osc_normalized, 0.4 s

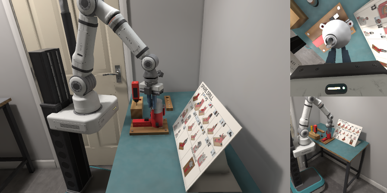R 452 -3 161, 0 0 -100, 96 -27 0, 16. Camera 667 -790 564, -28 88 -39, 96 28 -5

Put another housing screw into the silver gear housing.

[-0.002, 0.004, 0.101, 0.000, 0.000, 0.000, 0.71]
